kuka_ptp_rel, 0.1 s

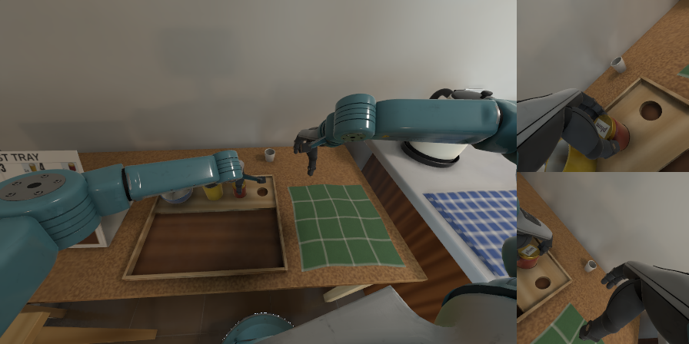R joints 106 67 -99 128 -126 73 -107, 490 -272 190, 0 0 -100, 100 -9 0, 83, tips 15 -2 124, 21 96 125, 4 95 125. L joints 89 1 -102 78 45 -63 78, 556 -78 66, 0 0 -100, -97 24 0, 42, tips 15 -17 124, 21 -73 125, 4 -74 125. Torso joints 257. Base. Head -18 47. Camera 164 -24 551, 65 -21 -73, -30 -95 0

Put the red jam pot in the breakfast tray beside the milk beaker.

R: GRIP(83.0)
L: PTP_REL {A1 -0.39, A2 -0.10, A3 -0.13, A4 -0.33, A5 -0.35, A6 0.26, A7 0.06}
L: GRIP(27.2)
